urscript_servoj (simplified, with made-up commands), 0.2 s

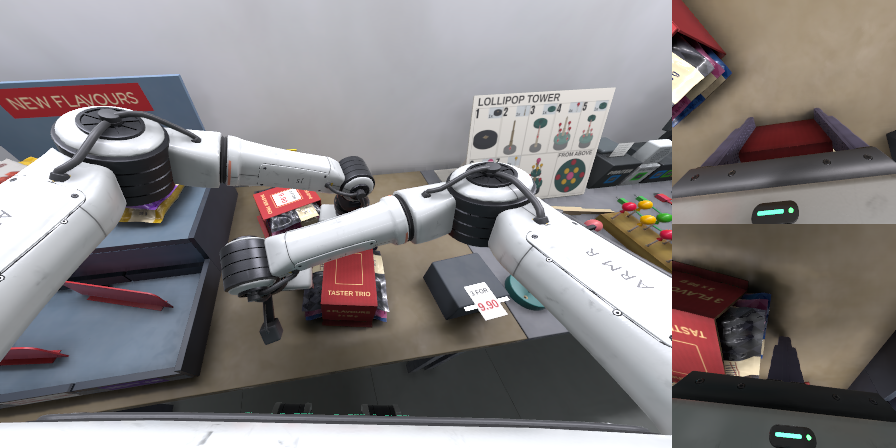R joints 81 -8 -102 95 -120 87 -77, 383 107 790, 36 -2 -93, -7 100 -5, 0. L joints 92 3 -112 77 -87 67 73, 485 -26 777, 8 0 -100, -2 -100 0, 109. Torso joints 315. Base. Camera 148 1 1280, 65 1 -76, 1 -100 0
right: servoj([1.4158, -0.1482, -1.7882, 1.6545, -2.0863, 1.5199, -1.3421])
right: rq_move(255)
left: servoj([1.6030, 0.0454, -1.9613, 1.3398, -1.5237, 1.1737, 1.2699])
left: rq_move(37)
set_torso([0.315])
set_base([0.000, 0.000, 0.0000])

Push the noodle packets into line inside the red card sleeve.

right: servoj([1.4118, -0.1456, -1.8027, 1.6331, -2.1044, 1.5007, -1.3535])
left: servoj([1.6056, 0.0463, -1.9635, 1.3477, -1.5306, 1.1696, 1.2807])
left: rq_move(45)
set_base([0.000, 0.000, 0.0001])
